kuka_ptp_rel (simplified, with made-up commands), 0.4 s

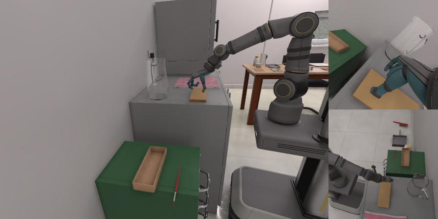R joints 43 -4 42 118 30 30 -25, 479 61 238, 0 17 -99, 99 12 2, 32, tips 13 6 104, 13 65 92, 5 37 62. Torso joints 356. Camera 302 907 500, 37 -84 -40, -92 -38 -5

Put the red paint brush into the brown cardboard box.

PTP_REL {A1 2.40, A2 7.70, A3 22.23, A4 -4.13, A5 -40.24, A6 -1.87, A7 45.08}
GRIP(18.1)
SET_thumb({thumb_x 1.3, thumb_y 13.1, thumb_z -7.7})
SET_index({index_x 0.9, index_y -5.1, index_z 0.3})
